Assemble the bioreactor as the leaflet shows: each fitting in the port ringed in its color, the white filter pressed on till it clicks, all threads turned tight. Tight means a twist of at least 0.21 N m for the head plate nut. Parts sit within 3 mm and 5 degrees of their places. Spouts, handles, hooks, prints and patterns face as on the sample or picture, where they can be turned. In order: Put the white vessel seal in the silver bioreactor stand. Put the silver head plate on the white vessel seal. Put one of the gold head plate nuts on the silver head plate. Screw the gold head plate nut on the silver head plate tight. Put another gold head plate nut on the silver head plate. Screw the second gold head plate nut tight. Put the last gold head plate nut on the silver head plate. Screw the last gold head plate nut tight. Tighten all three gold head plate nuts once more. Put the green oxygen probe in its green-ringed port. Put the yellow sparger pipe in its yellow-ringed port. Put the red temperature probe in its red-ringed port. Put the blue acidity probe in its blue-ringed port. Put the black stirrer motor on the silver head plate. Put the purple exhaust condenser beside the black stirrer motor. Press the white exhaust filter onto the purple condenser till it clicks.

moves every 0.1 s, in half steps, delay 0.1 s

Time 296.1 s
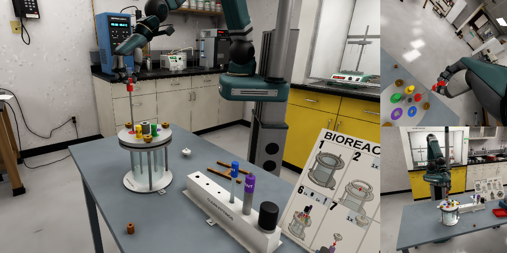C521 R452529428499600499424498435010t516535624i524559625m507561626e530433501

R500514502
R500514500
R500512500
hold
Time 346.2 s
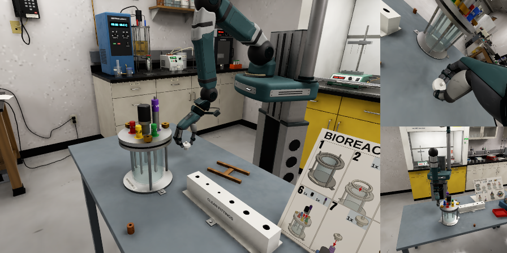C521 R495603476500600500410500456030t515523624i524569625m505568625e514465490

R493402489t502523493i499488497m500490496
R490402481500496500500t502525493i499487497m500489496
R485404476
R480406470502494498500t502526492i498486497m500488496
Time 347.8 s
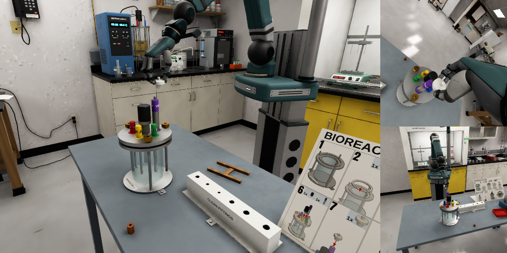C521 R472529440501600500419501441030t514524624i525569625m506568625e554431504

R490516483
R499520496t503530489i497484495m500486494
R502506498498500502500
hold
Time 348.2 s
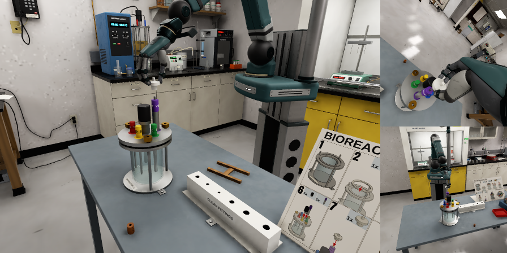C521 R469531436501600500420501440029t515524624i524569625m506568625e551433501

R500500500
hold
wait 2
R500506502
R500514502498502500500
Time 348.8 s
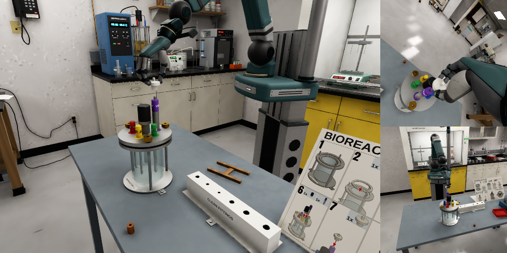C521 R470531436500600500420500440029t515524624i524569625m506568625e551433501

R498518502496504501500
R501518504496504501500
R501516504
R500516502
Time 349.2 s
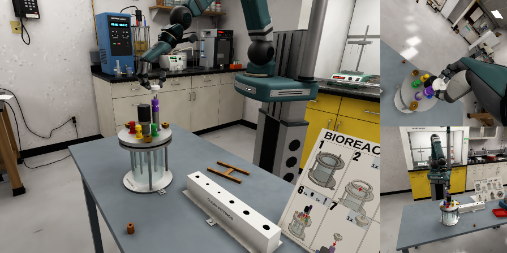C521 R470535436500600498418498442029t515524624i524569625m506568625e550433501

R500516500
R500516500
R500518500
R500520500
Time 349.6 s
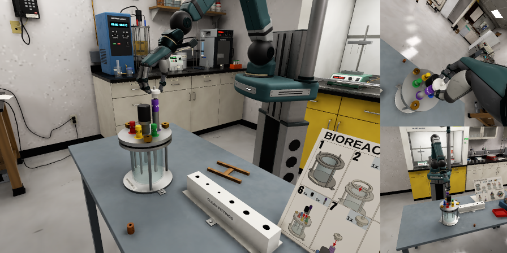C521 R470539436500600498418498442029t515524624i524569625m506568625e548434499

R500520500
R500524502
R500524502
R500524502
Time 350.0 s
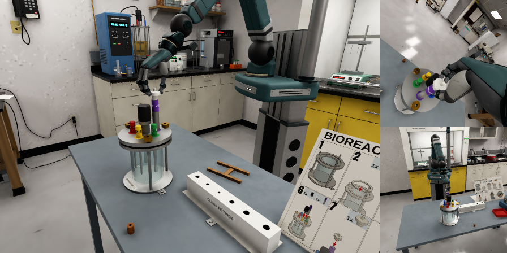C521 R469540436499600497418497442029t514524624i524569625m506568624e547434499

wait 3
R500516502t502516496i499492498m500493498
R500510502t500500501i500499500m500499500
Rt500498500i500502500m500502500
R500510502t500496500i500504500m500504500
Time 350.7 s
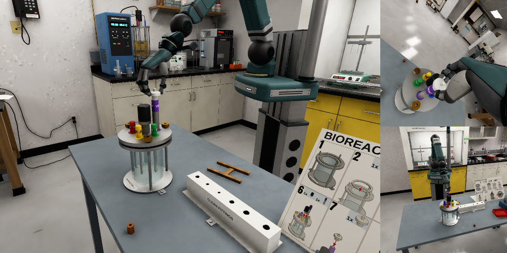C521 R469540436499600497418498442031t515523624i524569625m506569624e548435499

Rt500493499i500509500m500509500
Rt501493500i499509500m500509501
Rt501496500i499505500m500505500
Ri500501500m500502500
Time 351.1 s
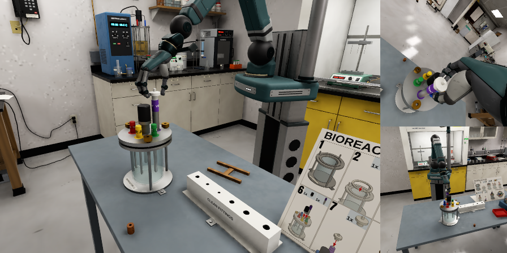C521 R470541436500600498418498442046t515516624i524577625m506576625e547435499

R500496500i500499500
R500480500t500500501m500500501
R500460500
R500438500502498500500
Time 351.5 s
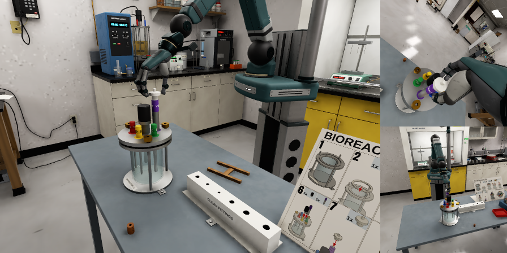C521 R469539436500600498418498442049t515515624i524578625m506578625e548434499

R500424500504496499500
R500434500
R500454500502498500500
R500478500
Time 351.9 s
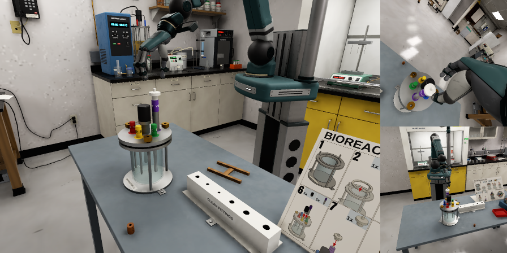C521 R470525436500600499419499441048t515515625i524578625m506578626e553431503

hold
hold
hold
hold
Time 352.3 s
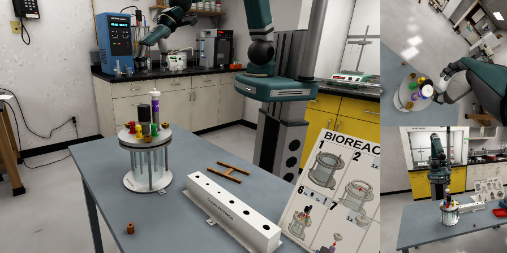C521 R470522436500600500420500441048t515515625i524578625m506578626e554431504

hold
hold
hold
hold
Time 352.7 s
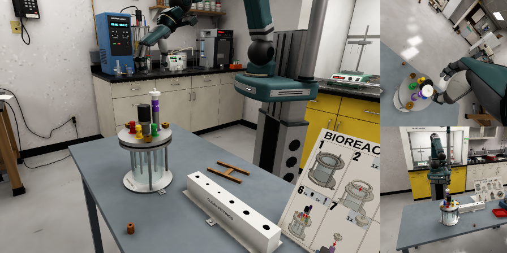C521 R470522436500600500420500441048t515515625i524578625m506578626e554431504

hold
hold
hold
hold
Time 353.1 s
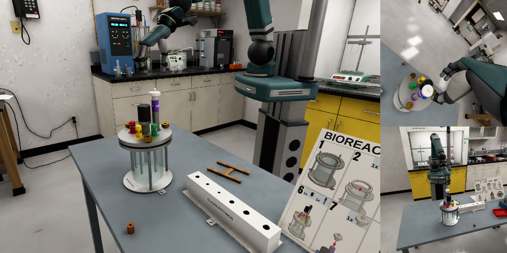C521 R470522436500600500420500441048t515515625i524578625m506578626e554431504

done
